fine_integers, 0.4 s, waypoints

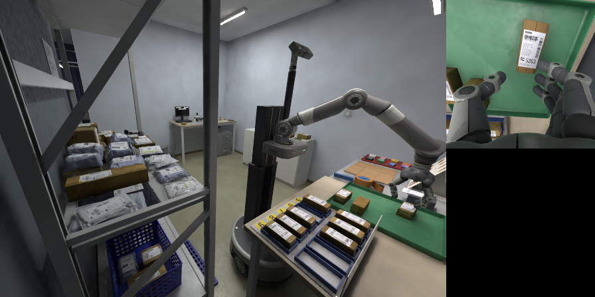R 685 210 949, -1 -1 -100, 100 5 -1, 59, tips 0 -42 176, 30 40 178, 0 40 178, -30 40 178. Base. Camera 698 -1014 1434, -76 57 -31, 59 81 3
68506,20985,94946,-21621,-22773,138,5904,0,-4245,17561,3034,4040,17805,0,3989,17805,-3034,3985,17810,0,0,0

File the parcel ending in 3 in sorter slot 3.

70287,25656,92937,-22704,-21723,8,5918,0,-4236,17570,3034,4036,17813,0,4043,17811,-3034,4049,17816,5,-1,0
